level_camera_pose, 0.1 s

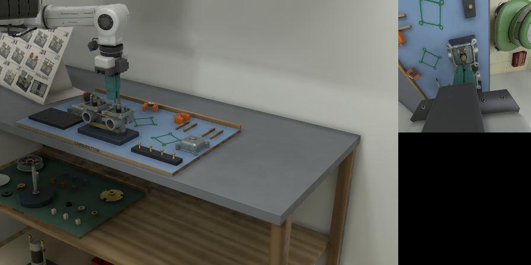R -242 557 1572, 0 100 0, -54 0 -84, 6. Base. Camera 705, 1 39 92, 100 -2 0
R440639643500600500446500416006 B500500500

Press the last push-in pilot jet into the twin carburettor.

R439640643500600500446500416000
